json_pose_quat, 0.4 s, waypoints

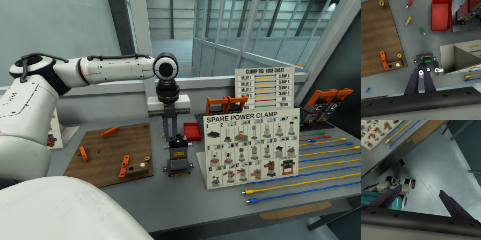R 260 -310 327, 0 0 -100, 0 -100 0, 128. L 406 290 198, 1 0 -100, 70 -72 0, 15. Base. Head 36 36. Camera 141 51 540, 65 48 -59, 59 -81 0
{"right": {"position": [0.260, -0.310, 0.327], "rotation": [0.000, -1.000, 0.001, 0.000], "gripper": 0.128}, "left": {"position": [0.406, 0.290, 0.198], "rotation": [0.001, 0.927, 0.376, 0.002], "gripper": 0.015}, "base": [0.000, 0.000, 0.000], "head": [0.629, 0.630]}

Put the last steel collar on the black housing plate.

{"left": {"position": [0.406, 0.290, 0.195], "gripper": 0.030}, "head": [0.629, 0.631]}
